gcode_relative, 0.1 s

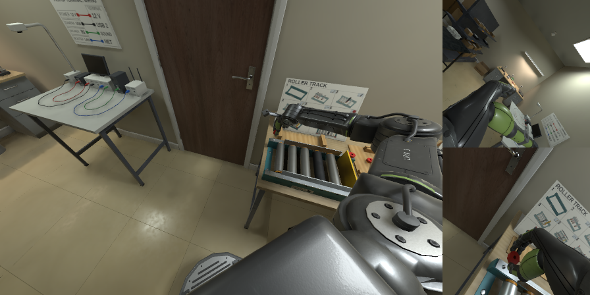R 507 -564 103, 4 -3 -100, 75 -66 6, 22, tips 15 28 124, 25 64 126, 6 65 125, -10 43 56, -22 42 51. L 382 340 622, 99 -15 3, -15 -99 -2, 96, tips 15 12 123, 21 -106 124, 4 -106 125, -13 -107 122, -28 -104 102. Base. Head -26 47. Camera 93 -36 625, 61 -30 -73, -43 -90 0

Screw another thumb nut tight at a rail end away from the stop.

T1 G91 G1 X-0.4 Y0.1 Z-1.8 A0.5 B0.4 C0.0 S7.3
T2 G91 G1 X0.3 Y-0.1 Z-0.1
